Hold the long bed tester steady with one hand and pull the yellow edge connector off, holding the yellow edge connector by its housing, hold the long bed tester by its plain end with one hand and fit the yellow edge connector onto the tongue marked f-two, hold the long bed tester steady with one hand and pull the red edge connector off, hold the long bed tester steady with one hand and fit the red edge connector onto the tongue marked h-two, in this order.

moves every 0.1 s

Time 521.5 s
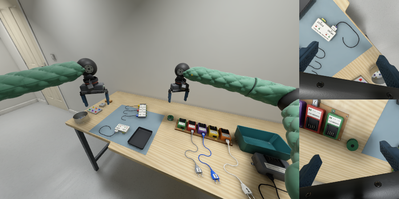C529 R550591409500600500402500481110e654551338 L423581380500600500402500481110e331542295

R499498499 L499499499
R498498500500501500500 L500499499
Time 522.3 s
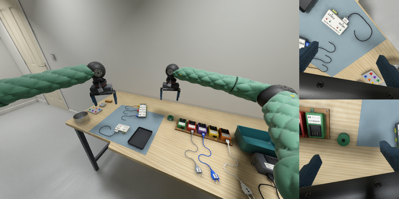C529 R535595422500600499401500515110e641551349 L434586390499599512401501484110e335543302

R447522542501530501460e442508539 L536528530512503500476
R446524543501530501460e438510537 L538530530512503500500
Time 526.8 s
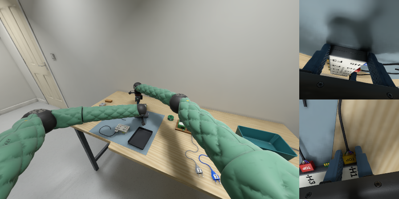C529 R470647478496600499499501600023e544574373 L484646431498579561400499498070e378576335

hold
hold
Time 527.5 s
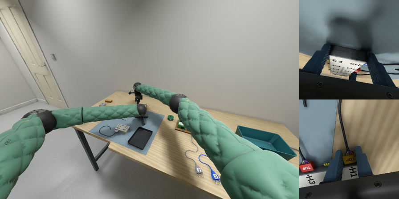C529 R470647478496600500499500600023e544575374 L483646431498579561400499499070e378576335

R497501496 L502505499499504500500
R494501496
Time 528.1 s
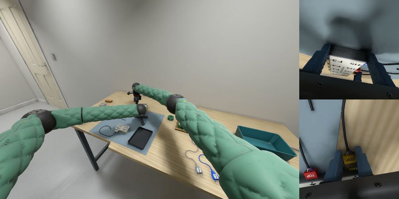C529 R466648478496600499499501600023e540575373 L484646431500579561400499501070e378576335

R497496498 L500505499
R500494499 L500505499499499500500
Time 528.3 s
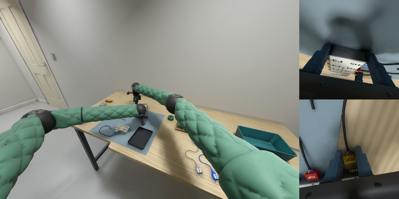C529 R466647478496600499499501600023e539575373 L484646431500579561400499501070e378576335

hold
hold
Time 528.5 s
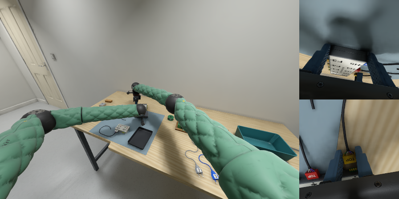C529 R465647478496600499499501600023e538574373 L483646431500579561400499501070e377576335

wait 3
R501497497
hold
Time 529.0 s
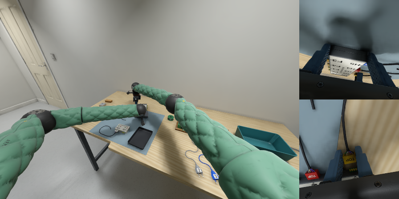C529 R465647478496600499499501600023e538574373 L484646431500579561400499501070e377576335

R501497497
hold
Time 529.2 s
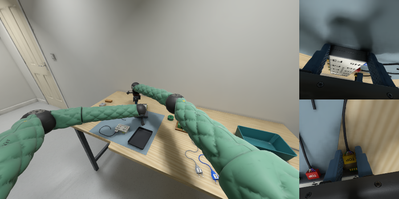C529 R465647478496600499499501600023e539574373 L483646431500579561400499501070e377576335

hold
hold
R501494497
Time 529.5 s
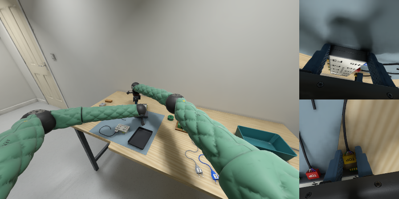C529 R465647478496600499499501600023e539574373 L483646431500579561400499501070e377576335

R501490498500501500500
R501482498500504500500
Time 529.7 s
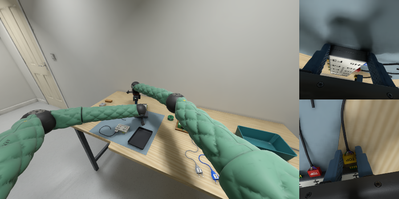C529 R465644478496600499500501600024e539573373 L483646431500579561400499501070e377576335

R501476498500508500500
R504471499500518500500
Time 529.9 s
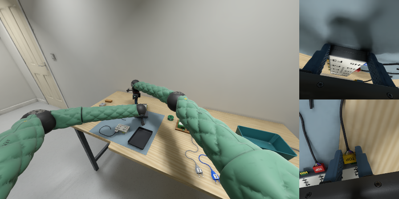C529 R465639478496600500508501600023e540571374 L483646431500579561400499501070e377576335

R506473499500528500500
R512479499500539500500
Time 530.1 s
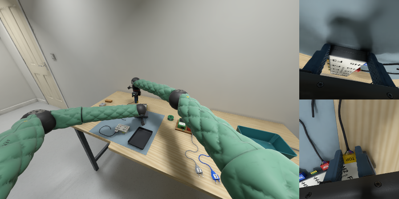C529 R466635478496600500524501597023e543568374 L483646431500579561400499501070e377576335

R518487498500546500500
R525493499500548500500 L501505499
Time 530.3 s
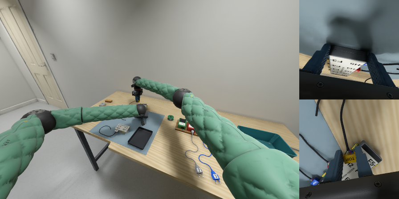C529 R470632478497600502556501583023e548567375 L483646431500579561400499501070e377576335

R529496498500548500500
R531498497500549500500
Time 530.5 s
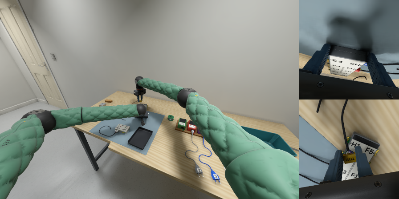C529 R477632478498600503586500551023e555566375 L483646431500579561400499501070e377576335

R532498495500550500500 L500505499
R533499492499551500500
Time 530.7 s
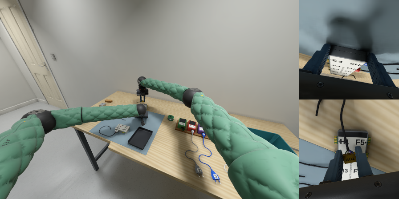C529 R484631477499600504599500516023e563566375 L483646431500579561400499501070e377576335

R532499490499549500500
R531499489499549499500
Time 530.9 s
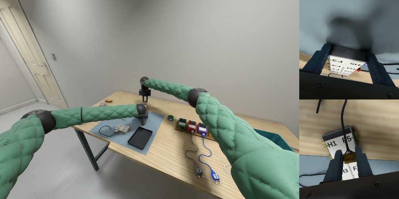C529 R491632475500600503598500480023e570566375 L483646431500579561400499501070e377576335

R530499489500550499500
R525499489500549499500
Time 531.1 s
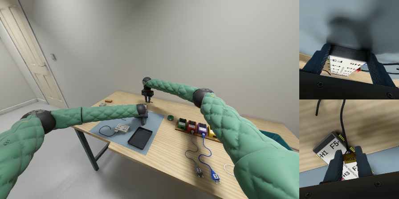C529 R496632473502600503589500454023e577566374 L483646431500579561400499501070e377576335

R521499489500549500500
R514500488500550500500
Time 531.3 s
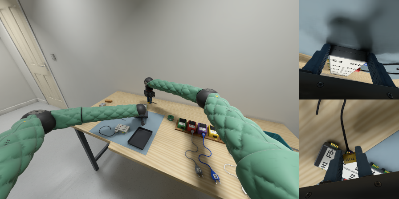C529 R500632471503600503566500425023e582567374 L483646431499579561400499501070e377576335

R508503489499548499500
R502510492499541499500
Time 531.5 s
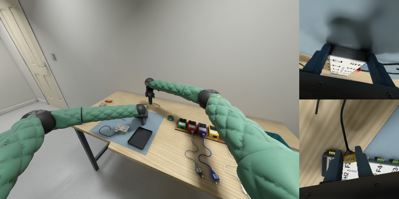C529 R502633469504600500529499404023e584567373 L483646431499579561400499501070e377576335

R500517494500535499500
R499522496500524500500
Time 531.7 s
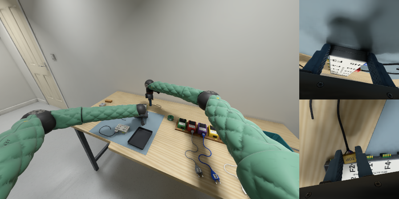C529 R502638468505600500506499400023e584569373 L483646431499579561400499500070e377576335

R498523498500513500500
R497520499500505500500
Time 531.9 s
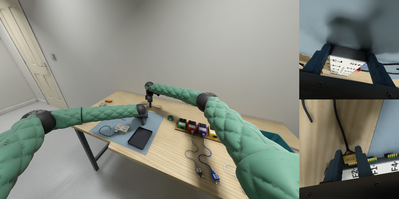C529 R502643468504600499499499400023e583572373 L483646431499579561400499500070e377576335

R495517498
R496509498
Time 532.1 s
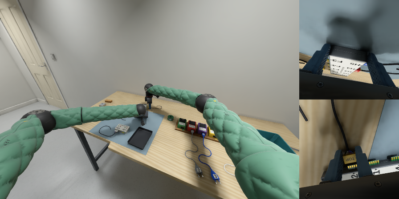C529 R501646467504600499499499400023e582574373 L483646431499579561400499500070e377576335

R497502499
hold
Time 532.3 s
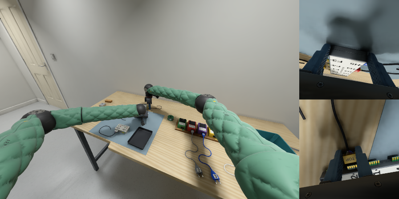C529 R501647468504600499499499400023e582575373 L483646431499579561400499500070e377576335

hold
R500499499
R499499499500501500500
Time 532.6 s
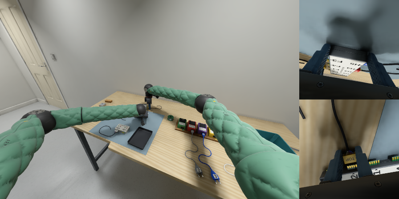C529 R501647468504600499499499400023e581575373 L483646431499579561400499500070e377576335

hold
hold
hold
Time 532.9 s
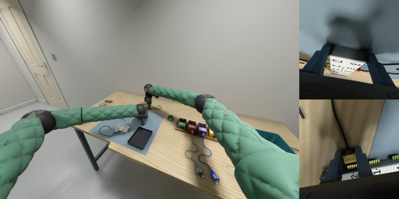C529 R500647468504600499498499400023e581575373 L483646431499579561400499500070e377576335

R500498499500500498500
R499497499501499497500
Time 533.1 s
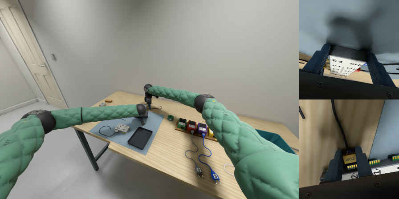C529 R500647468506600499498499400023e581575373 L483646431499579561400499500070e377576335

R498497499501499495500 L500505499
R498497499500499494500
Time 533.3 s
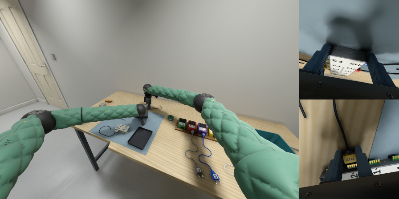C529 R500647468510600500499500400023e580574373 L483646431499579561400499500070e377576335

R497497499500500495500
R496498499500500497500
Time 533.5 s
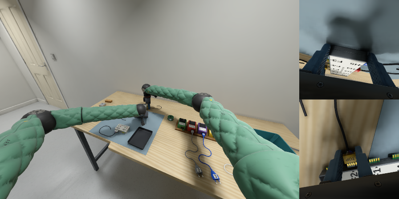C529 R500646468513599500499500400023e577573374 L483646431499579561400499500070e377576335

R497499499500500498500
R496499499 L501505499499501500500
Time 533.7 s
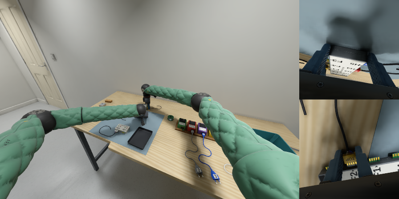C529 R499646468514599499499499400023e576573374 L483646431499579561400499500070e377576335

R496500498 L502505499499503500500
R495501498 L503505499499505500500
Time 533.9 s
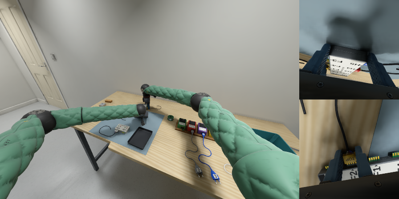C529 R498646468514599500499500400023e575573374 L483646431499579561400499500070e377576335

R494502498 L503505499499507500500
R492502498 L504505499499508500500
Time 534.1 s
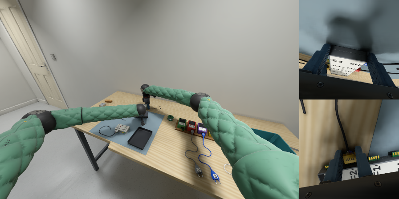C529 R498646468515599500499500400023e574573374 L483646431499579561400499500070e377576335

R490502498
R489502498
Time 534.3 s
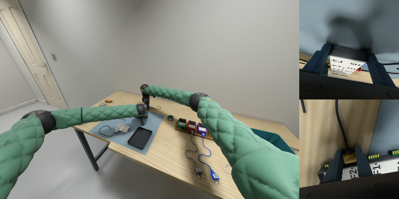C529 R497646468515599499499500400023e573573375 L483646431499579561400498501070e377576335

R489502498
R492502498
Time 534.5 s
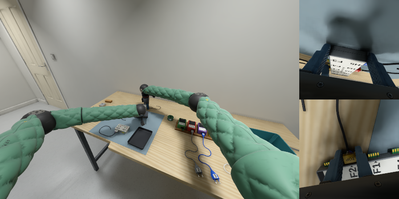C529 R496647468515599499499499400023e572573375 L483646431499579561400498501070e377576335

R495501498 L503505499498505500500e502500501
R498500498 L502505499498504500500
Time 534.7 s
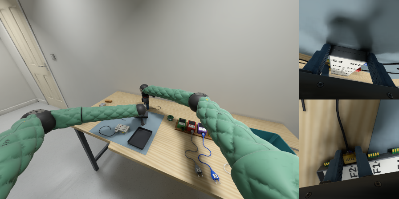C529 R496646468515599499499499400023e572573375 L483646431499579561400498501070e377576335

R501499499 L502505499498503500500
R502498499 L500505499498502500500
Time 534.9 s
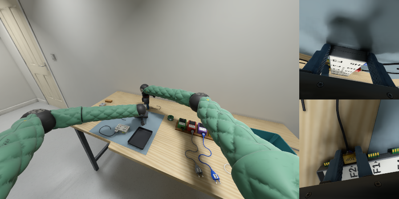C529 R497646468514599499499499400023e573573374 L483646431500579561400498501070e377575335

R502498499
L499505499498502500500
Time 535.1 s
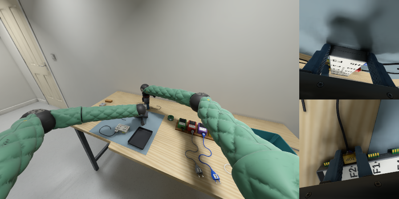C529 R497646468514599499499499400023e574573374 L483646431500579561400499502070e377575335

hold
hold
R500498499 L500505499
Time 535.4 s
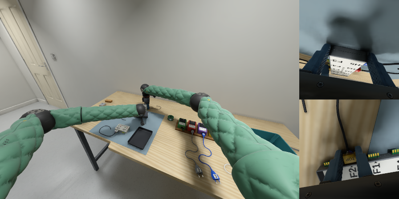C529 R497646468514599499499499400023e574573374 L483646431501579561400499503070e377575335

R500498499500500500510 L500505499498499500500
hold
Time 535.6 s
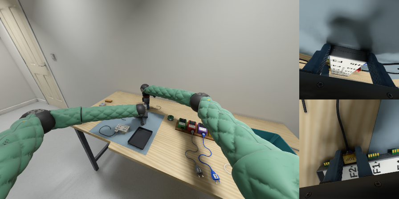C529 R497646468514599499499499400025e574573374 L483646431501579561400499503070e377575335

hold
hold
R499498499
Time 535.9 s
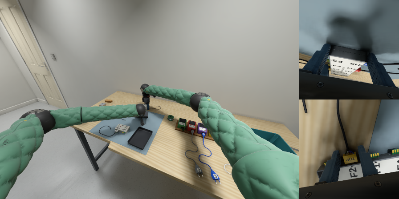C529 R497646468514599499499499400033e574573374 L483646431501579561400499502070e377575335

R499494499
R500489499
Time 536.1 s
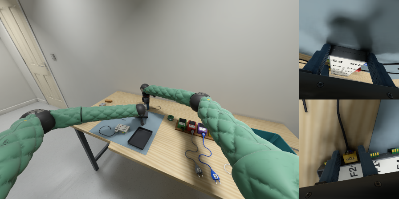C529 R497645468514599499499499400033e574573374 L483646431500579561400499502070e377575335

R500484499
R497481498 L501505499
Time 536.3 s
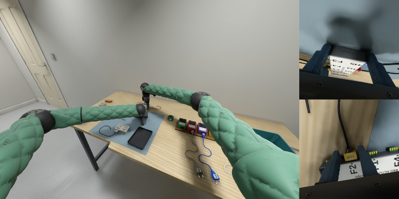C529 R497643468514599499499499400033e575571374 L483646431500579561400499502070e377575335

R486484494500500502500
R475490490500500504500
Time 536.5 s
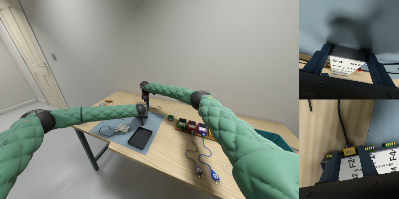C529 R495639467513599499499499400033e574570374 L483646431500579561400499502070e377575335

R466496486500500505500
R461499484500500506500 L500505499
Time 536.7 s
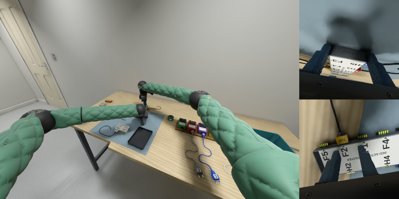C529 R490638465510599499499499400033e572570375 L483646431500579561400499502070e377575335

R458500483500500506500
R460500484501501506500
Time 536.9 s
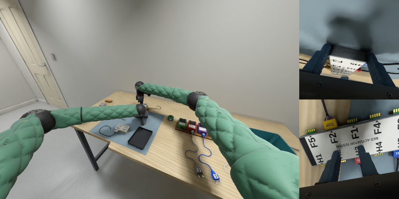C529 R479639461505600499499499400033e569571375 L483646431500579561400499502070e377575335

R471504488501500504500
R485509493500500502500
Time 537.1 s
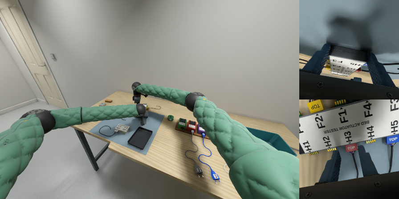C529 R472639459502600500498500400033e567573375 L483646431500579561400499502070e377575335

R493514496 L501505499
R499516498500500501500
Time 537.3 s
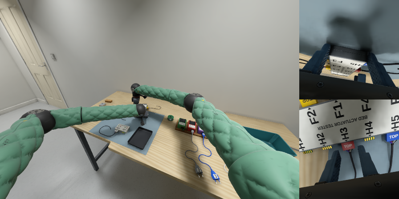C529 R471642458501600500498500400033e566574375 L483646431500579561400499502070e377575335

R502513499
R502507499
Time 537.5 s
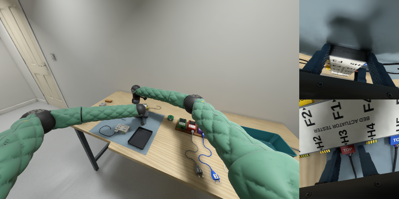C529 R471646458500600500498500400033e566576374 L483646431500579561400499502070e377575335

hold
hold
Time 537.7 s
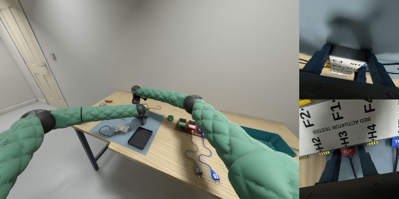C529 R471647458500600500498500400033e566577374 L483646431500579561400499502070e377575335

R501499499500500500467 L500505499
hold
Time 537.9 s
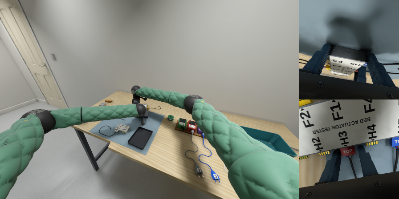C529 R471647458500600500498500400033e566577374 L483646431500579561400499502070e377575335

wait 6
R500499498 L501505499499500500500
R498499498 L501505499499501500500
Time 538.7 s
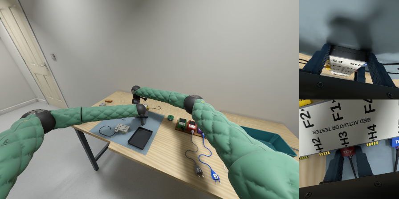C529 R471647458500600500498500400023e566577374 L483646431500579561400499502070e377575335

R496500498 L502505499
R493499499 L502505499499502500500
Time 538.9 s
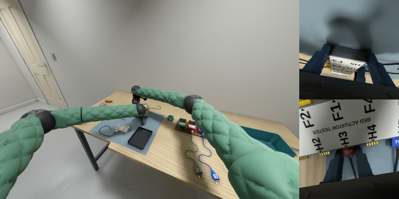C529 R471647458501600500498500400023e565577374 L483646431500579561400499502070e377576335

R491499499
R490499499
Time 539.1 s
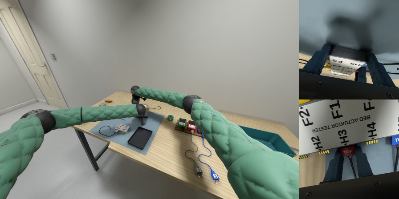C529 R470647458501600499498500400023e564577375 L483646431500579561400499502070e377576335

R490499499
R494498500 L501505499499501500500
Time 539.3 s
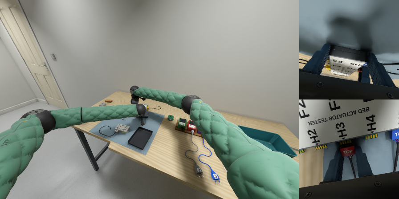C529 R468647458500600500499500400023e562577374 L483646431500579561400499502070e377576335

R496496502
R498495508 L500505499499500500500
